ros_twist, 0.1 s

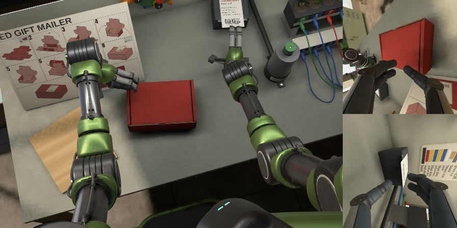R 689 -307 877, 91 -32 -25, 24 -5 97, 32, tips 0 -25 145, 12 24 147, -12 24 147. L 575 75 946, -27 -64 -72, 28 66 -70, 14, tips 0 16 145, 12 -15 146, -12 -15 146. Base. Camera 88 78 2168, 29 -8 -95, -27 -96 0

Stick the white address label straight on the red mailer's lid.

right_twist: {linear: {x: 0.027, y: -0.008, z: 0.001}, angular: {x: 0.00, y: 0.00, z: 0.00}}
right_gripper: {position: 0.032}
right_thumb: {thumb_x: 0.000, thumb_y: 0.000, thumb_z: 0.000}
right_index: {index_x: 0.000, index_y: -0.016, index_z: 0.000}
right_middle: {middle_x: 0.000, middle_y: 0.000, middle_z: 0.000}
left_twist: {linear: {x: 0.000, y: 0.000, z: 0.000}, angular: {x: 0.00, y: 0.00, z: 0.00}}
left_gripper: {position: 0.014}
left_thumb: {thumb_x: 0.000, thumb_y: 0.000, thumb_z: 0.000}
left_index: {index_x: 0.000, index_y: 0.000, index_z: 0.000}
left_middle: {middle_x: 0.000, middle_y: 0.000, middle_z: 0.000}
cmd_vel: {linear: {x: 0.000, y: 0.000}, angular: {z: 0.00}}
